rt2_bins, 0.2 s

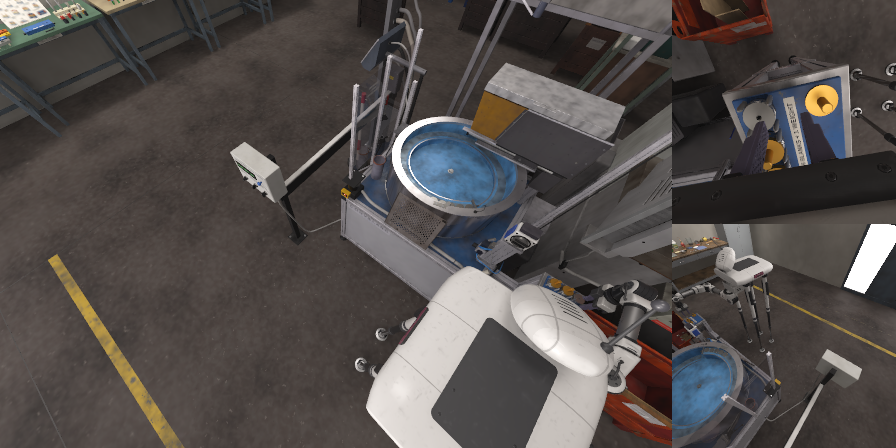R 685 -345 94, 0 -1 -100, -100 -4 0, 39. Base. Camera -214 325 1235, 34 33 -88, 68 -73 -1

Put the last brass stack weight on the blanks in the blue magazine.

0 103 128 128 128 128 128 182 128 128 128
